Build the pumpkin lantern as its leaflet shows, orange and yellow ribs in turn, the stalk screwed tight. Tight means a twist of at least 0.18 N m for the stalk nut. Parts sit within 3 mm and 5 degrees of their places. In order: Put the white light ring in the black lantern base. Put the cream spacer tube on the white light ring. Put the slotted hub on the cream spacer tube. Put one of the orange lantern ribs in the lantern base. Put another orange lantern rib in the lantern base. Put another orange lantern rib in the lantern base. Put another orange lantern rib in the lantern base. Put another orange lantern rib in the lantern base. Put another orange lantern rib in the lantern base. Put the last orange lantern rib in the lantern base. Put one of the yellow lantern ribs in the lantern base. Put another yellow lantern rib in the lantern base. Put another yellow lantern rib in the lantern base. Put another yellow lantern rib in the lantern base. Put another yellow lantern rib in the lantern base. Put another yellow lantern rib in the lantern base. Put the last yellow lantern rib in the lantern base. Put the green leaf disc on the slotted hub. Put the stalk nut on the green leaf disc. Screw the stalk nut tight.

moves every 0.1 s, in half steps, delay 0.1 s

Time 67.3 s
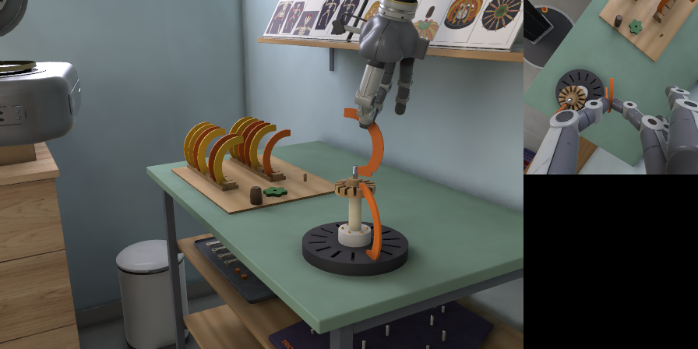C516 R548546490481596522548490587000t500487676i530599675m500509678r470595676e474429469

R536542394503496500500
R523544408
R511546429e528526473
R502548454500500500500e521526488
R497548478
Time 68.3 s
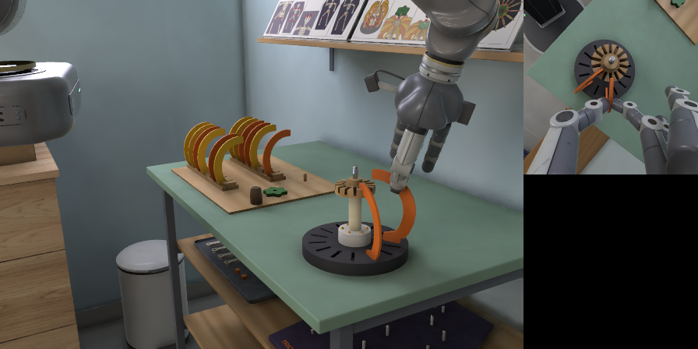C516 R554566463478595523544489589000t500487676i530599675m500509678r470595676e490443455

R498500501
hold
hold
hold
R498502501498500501500
R500506503497500500500
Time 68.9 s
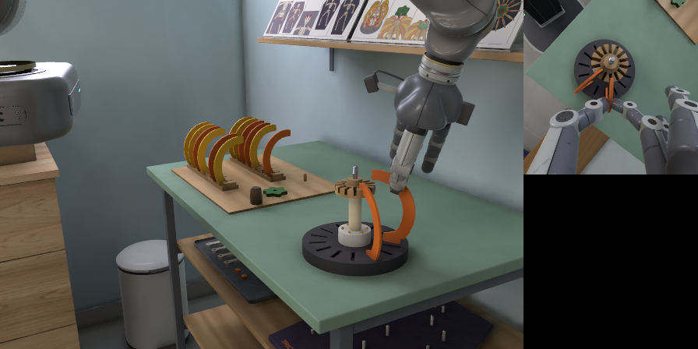C516 R554567463478595523544489589000t500487676i530599675m500509678r470595676e490443455

R501506502497500500500
R501506502
R500506500499500498500
R500506500
R496506501498500494500
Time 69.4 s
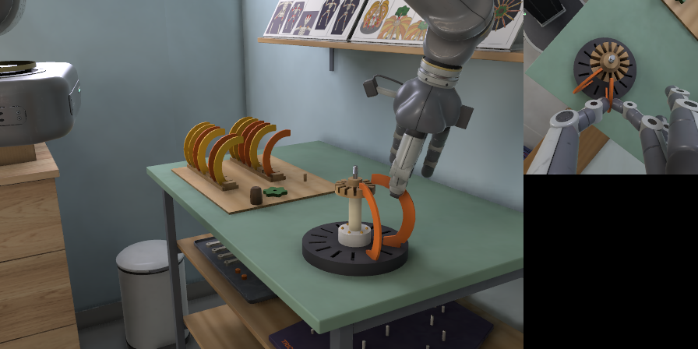C516 R554568464479596521544490589000t500487676i530599675m500509678r470595676e490444457

R491510504496500491500
R488508504496500491500
R488506504499500491500
hold
R497500500499500498500
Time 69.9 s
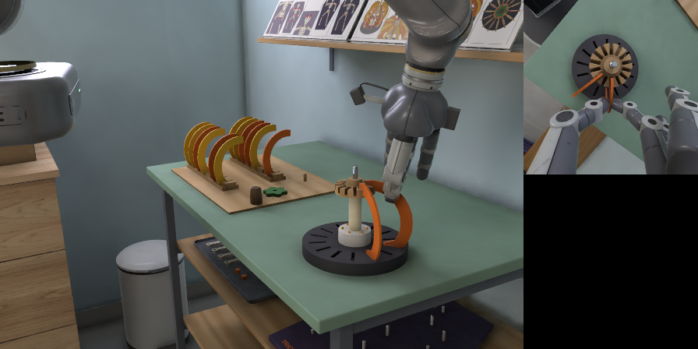C516 R552570464486597519543489590000t500487675i530599675m500509678r470595676e487440459

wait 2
Rt500505498m500493497
Rt500502499m500497499
Rt500499500m500501500
Rt500498500m500502500
R500502500t500496500m500503500
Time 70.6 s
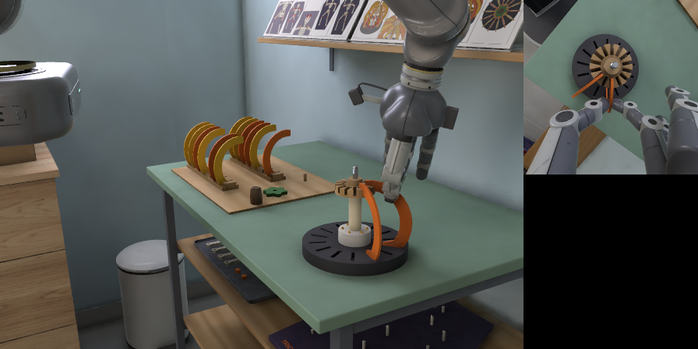C516 R552570464486597518543489590002t500486676i530599675m500511678r470595676e486439459

Rt500495500m500504500
Rt500497500i500503498m500504500r500504498
Ri500514491m500503500r500515492
R500496500i500515490r500517491
R500488497i500516489r500516490
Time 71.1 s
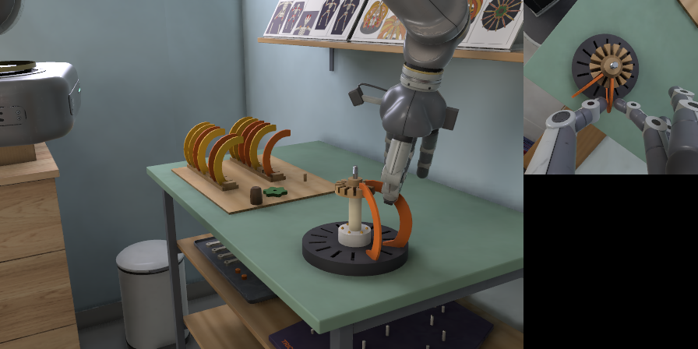C516 R552570464486597518543489590010t500482676i530610668m500516678r470608670e486439459

R502478496t500499500i500513490r500515489
R502470499i500510492r500512491
R500466507r500508493
R490466531500506500500
R480468558500514500500r500502498e468474535
